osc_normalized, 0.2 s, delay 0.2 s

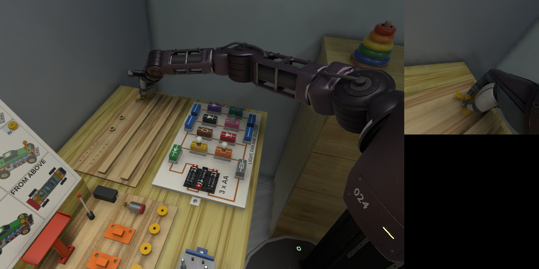R 476 -668 27, 25 3 -97, 10 -100 0, 3, tips 13 27 105, 14 49 106, 5 37 62, -9 34 55, -18 33 50. Base. Camera 449 125 568, -18 -69 -70, -97 24 2

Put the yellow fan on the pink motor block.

[0.006, 0.009, 0.075, 0.000, -0.006, 0.028, 1.00, 0.001, 0.046, -0.017, 0.009, -0.035, -0.015, 0.001, 0.000, -0.015, 0.000, 0.000, -0.006, 0.005, 0.000, -0.010, 0.000, 0.000, 0.000]
